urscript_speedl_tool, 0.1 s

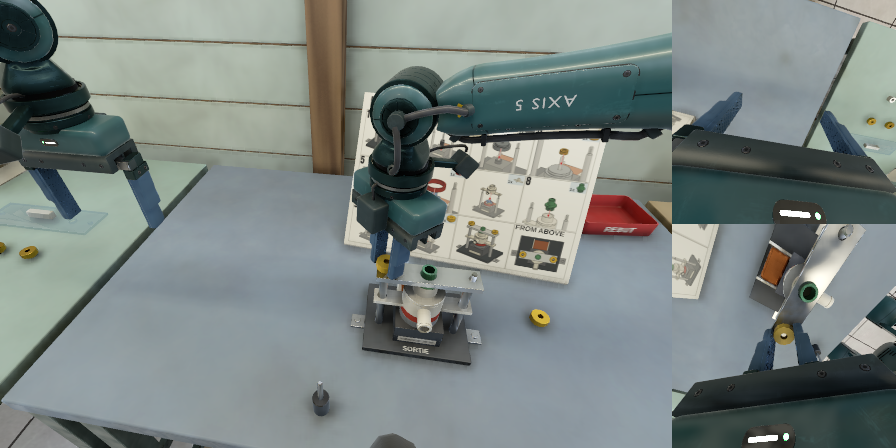R 69 320 313, 0 100 0, 54 0 -84, 26. L -288 254 335, 0 100 0, -99 0 15, 110. Base. Head 9 39. Camera 1268, 0 63 77, 100 0 0

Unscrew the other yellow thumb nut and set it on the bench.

speedl(in_tool([0.000, 0.000, 0.000, 0.00, 0.00, -2.12]), a=5) # right
rq_move(255) # right
speedl(in_tool([0.000, 0.000, 0.000, 0.00, 0.00, 0.00]), a=5) # left
rq_move(0) # left
set_base([0.000, 0.000, 0.00])
set_head([0.00, 0.00])
